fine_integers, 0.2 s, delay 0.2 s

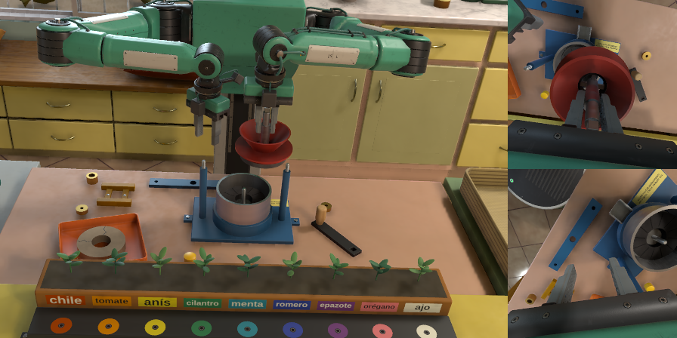R 459 -104 972, 1 0 -100, 69 72 1, 50. L 568 36 1068, -1 1 -100, 0 100 1, 22. Base. Camera 1823 -74 1791, -83 6 -56, 3 100 6
45862,-10419,97203,11653,29074,115,4968,56783,3596,106752,-45,-31317,-84,2213,0,0,0

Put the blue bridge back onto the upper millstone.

42606,-13291,93540,15680,27108,139,4968,57039,-678,103011,-58,-31347,-73,0,1,-4,1
